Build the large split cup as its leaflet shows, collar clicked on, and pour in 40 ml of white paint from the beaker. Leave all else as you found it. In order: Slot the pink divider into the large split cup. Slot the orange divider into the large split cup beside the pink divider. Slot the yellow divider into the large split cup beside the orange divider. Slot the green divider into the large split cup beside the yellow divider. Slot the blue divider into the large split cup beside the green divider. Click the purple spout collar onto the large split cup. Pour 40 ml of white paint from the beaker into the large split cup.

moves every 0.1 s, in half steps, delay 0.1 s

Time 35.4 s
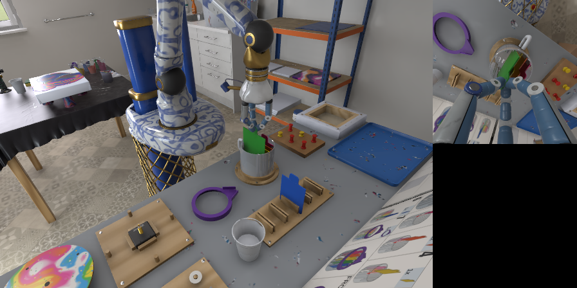C535 R524597410498600500580502560000t500493646i505505645m495505646e473497459

R498536501
R498526501
R500514500
hold
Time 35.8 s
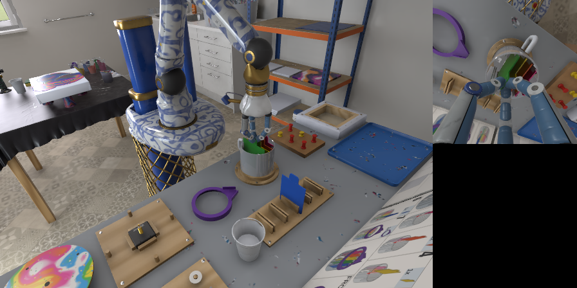C535 R524606410498600500580502560000t500493646i505505645m495505646e476499456

hold
hold
R500500500t500515492i483489488m518489487
R500502500t500501500i499500500m501500500
Rt500499500i501500500m499500500
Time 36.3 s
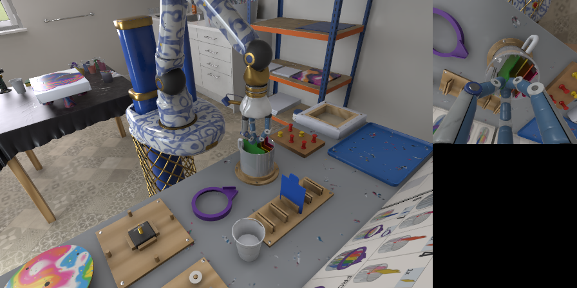C535 R524606410498600499580502560000t500493646i505505645m495505646e476499456

R500498500t500499499i501500499m499500499
R500494500t500499499i501500499m499500499
R500488500t500498499i502501499m498501499
R499470498t500492500i508503501m492504500
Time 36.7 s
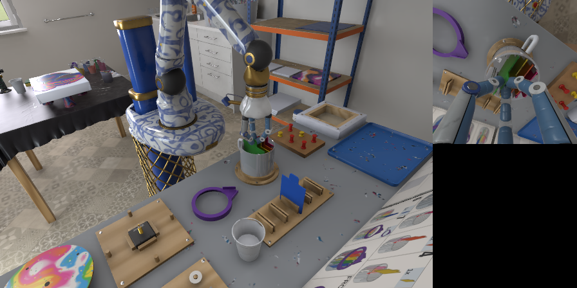C535 R524606410498600499580502560004t500490647i507507645m493506646e476499456

R503454492t500489500i509504501m489505500
R517450469t500492500i508503501m491503500
R534458439t500497500m495501501
R545480414502500499500
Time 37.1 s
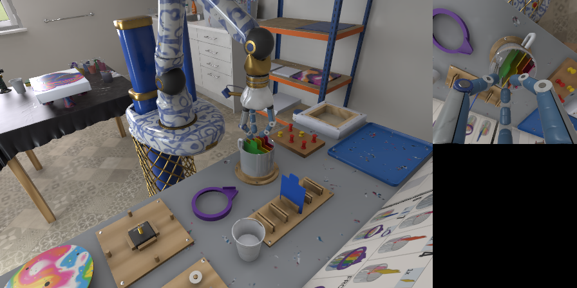C535 R525598408498600499580502560023t500480647i515510646m484510646e474498457

R548502406e557536440
R551512403499500498500
R552512405
R549514404498500496500
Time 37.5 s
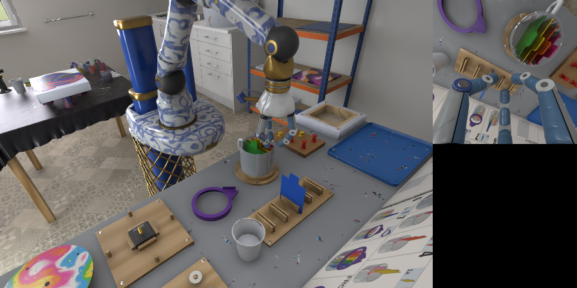C535 R536596389498600501580501560025t500479647i517510646m482510647e485506445

R547520414
R532532440
R517538469
R504526489
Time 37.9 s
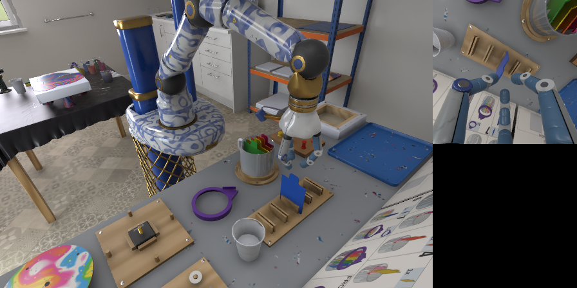C535 R545600372499600501580500560025t500479647i517510646m482510647e495518431

hold
hold
hold
R500510500t500505500i496498500m505497500
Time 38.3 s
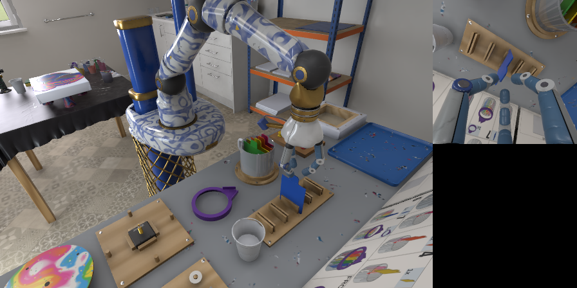C535 R545604370500600500580500560025t500479647i517510646m482510647e496520430

R499522498
R499526498t500505500i496497500m505497499
R499524498t500505500i496497500m505497499
R499514498t500505500i496497500m505497500
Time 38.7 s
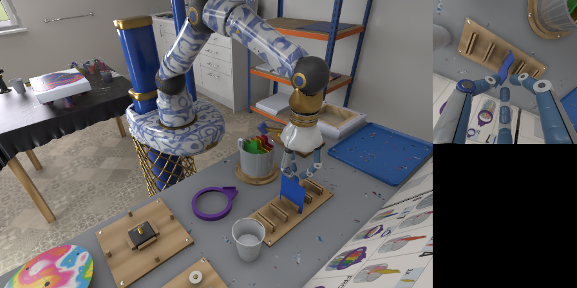C535 R545607370500600500580500560016t500484647i514509646m486508647e496520429

Rt500505500i496498500
R500500500t500505500i496498500m504498500
Rt500501500i496498500m501499500
Ri496497500
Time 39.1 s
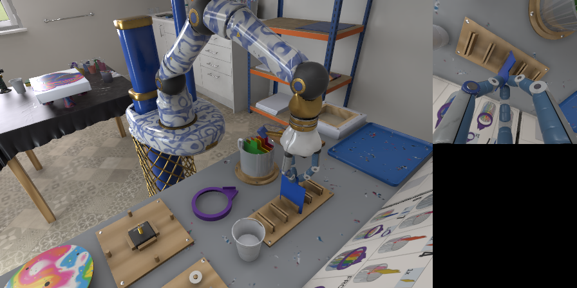C535 R545609370500600500580500560006t500490647i510506647m491506647e496521429

R498496501t500499499i495496499
R500480500t500507497i494496496m507496496
R500460500t500518490i482489486m521488486
R500440500t500527483i472483475m530482474
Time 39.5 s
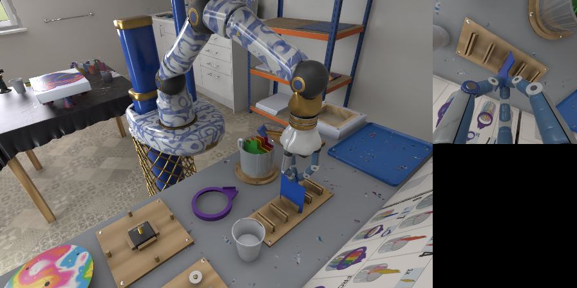C535 R545607370500600500580500560003t500489647i506504647m492505647e496520429

R500424500t500529480i469481470m532481469
R499410503i470481471m531481470
R495402509t500527481i470481470
R480412529
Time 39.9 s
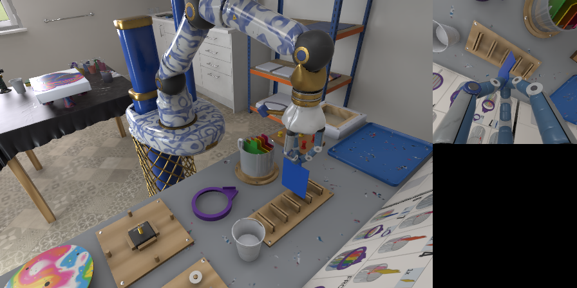C535 R545592370500600500580500560000t500492646i505504645m495504645e494517432

R464432553
R452460574
R445484583
R441498589
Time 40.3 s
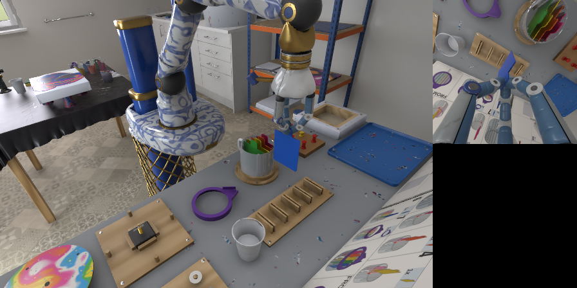C535 R539578380500600499580500560000t500492646i505504645m495504645e486507441

R441500589
R441500589503502501500
R446502585
R461514561
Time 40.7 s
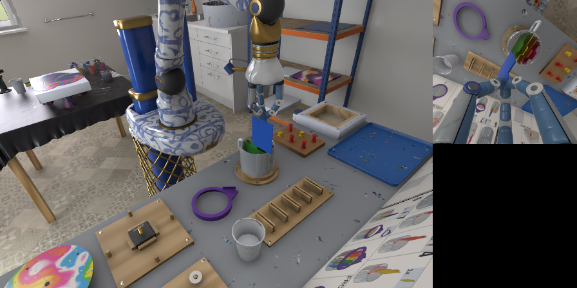C535 R526577399500600499580500560000t500492646i505504645m495504645e472498457

R478526534
R492522512
hold
hold
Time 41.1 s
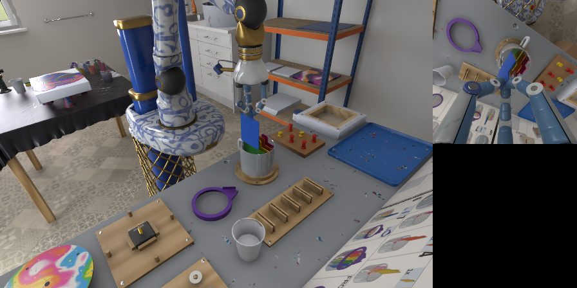C535 R521581408500600500580500559000t500492646i505504645m495504645e467495464

hold
R500510500
R500522500500502500500
R500526500
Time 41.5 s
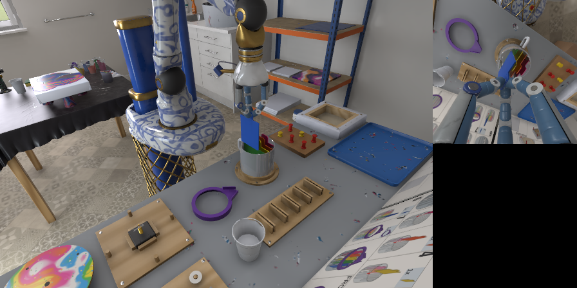C535 R521583408500600500580500559000t500492646i505504645m495504645e467496463

R500526500
R500532500
R500540500
R500552500
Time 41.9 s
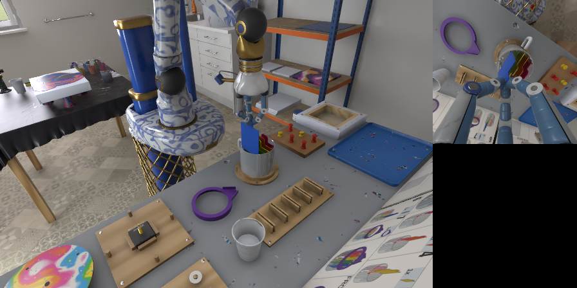C535 R521589408500600500581500559000t500492646i505504645m495504645e469496462

R500562500
R500560500
R498550501
R498538501
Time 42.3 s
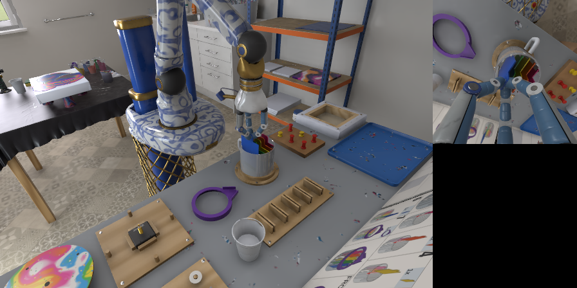C535 R521602408500600500581500559000t500492646i505504645m495504645e472497458

R500526500
R500512500
hold
hold
